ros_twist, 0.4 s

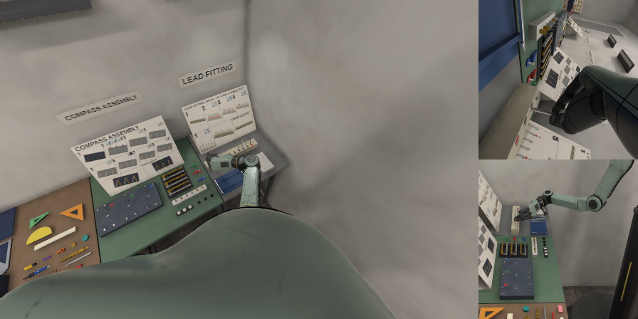R 590 304 893, 60 69 -41, -71 70 14, 0, tips 20 46 149, 22 66 150, 8 53 80, -13 51 71. Base. Head 14 56. Camera 99 18 1689, 54 14 -83, 25 -97 0

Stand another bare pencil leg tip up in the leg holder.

twist: {linear: {x: 0.002, y: 0.000, z: -0.051}, angular: {x: 0.00, y: 0.00, z: 0.00}}
gripper: {position: 0.000}
thumb: {thumb_x: 0.000, thumb_y: 0.000, thumb_z: 0.000}
index: {index_x: 0.000, index_y: 0.000, index_z: 0.000}
middle: {middle_x: 0.000, middle_y: 0.000, middle_z: 0.000}
ring: {ring_x: 0.000, ring_y: 0.000, ring_z: 0.000}
cmd_vel: {linear: {x: 0.000, y: 0.000}, angular: {z: 0.000}}
head: {pan: 0.00, tilt: 0.00}
